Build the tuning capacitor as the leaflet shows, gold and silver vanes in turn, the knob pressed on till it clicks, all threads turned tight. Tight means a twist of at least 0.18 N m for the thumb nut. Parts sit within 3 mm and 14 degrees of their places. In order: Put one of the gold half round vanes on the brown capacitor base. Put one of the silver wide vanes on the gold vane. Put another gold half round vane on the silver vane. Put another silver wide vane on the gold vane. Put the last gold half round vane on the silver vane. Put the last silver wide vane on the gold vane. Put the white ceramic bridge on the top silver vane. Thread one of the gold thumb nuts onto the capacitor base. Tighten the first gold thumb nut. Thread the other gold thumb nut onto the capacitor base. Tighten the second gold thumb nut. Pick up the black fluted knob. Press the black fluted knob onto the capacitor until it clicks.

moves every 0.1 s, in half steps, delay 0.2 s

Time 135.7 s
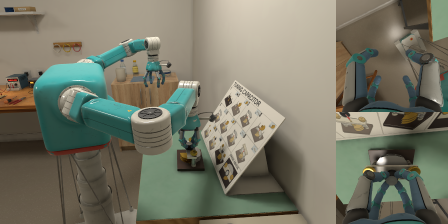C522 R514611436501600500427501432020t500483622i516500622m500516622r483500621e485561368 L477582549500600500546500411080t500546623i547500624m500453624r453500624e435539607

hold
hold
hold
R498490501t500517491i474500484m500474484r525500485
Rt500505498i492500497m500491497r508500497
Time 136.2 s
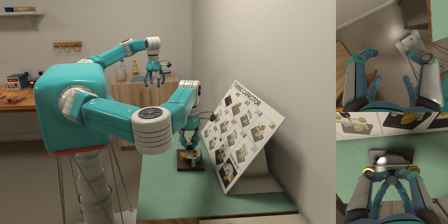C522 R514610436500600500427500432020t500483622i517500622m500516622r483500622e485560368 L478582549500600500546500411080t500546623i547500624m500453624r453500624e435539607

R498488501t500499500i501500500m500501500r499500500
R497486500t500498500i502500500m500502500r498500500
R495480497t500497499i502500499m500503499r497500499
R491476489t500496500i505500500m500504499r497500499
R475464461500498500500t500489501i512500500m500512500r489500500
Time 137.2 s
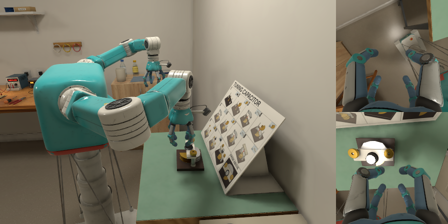C522 R506599422501600500428501430046t500470623i529500623m500529623r471500623e472550357 L478582549500600500546500411080t500546623i547500624m500453624r453500624e435539607

R459490435500498500500i501500500m500501500r499500500
R478494466
R493498485
hold
hold
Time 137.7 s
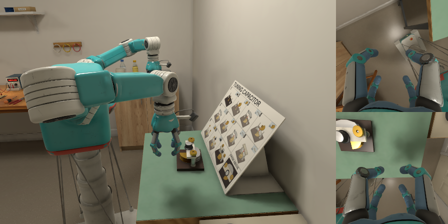C522 R493595401501600500431501428049t500469623i531500623m500532623r469500623e443531348 L477582549500600500546500411080t500546623i547500624m500453624r453500624e435539607

hold
hold
hold
hold
hold
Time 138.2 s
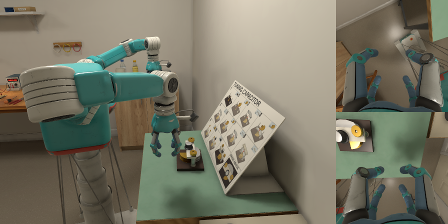C522 R493595401500600500431500428050t500469623i532500623m500532623r468500623e442530348 L477582549500600500546500411080t500546623i547500624m500453624r453500624e435539607

hold
hold
hold
hold
hold
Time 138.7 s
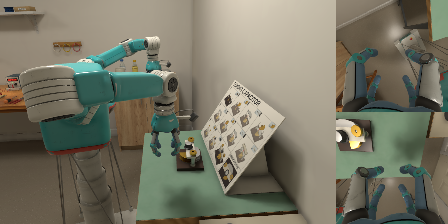C522 R493595401500600500431500428050t500469623i532500623m500532623r468500623e442530348 L477582549500600500546500411080t500546623i547500624m500453624r453500624e435539607

done
